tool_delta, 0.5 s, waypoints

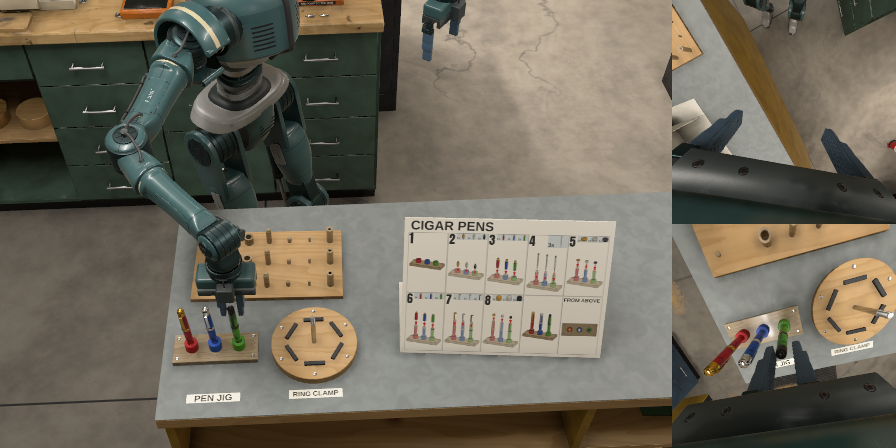R -227 1292 958, 0 100 0, 100 0 2, 24. L 225 1065 1539, 0 100 0, 58 0 81, 110. Base. Camera 1441, -1 74 68, 100 1 0

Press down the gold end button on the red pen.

R500499477500500500536 L500500500
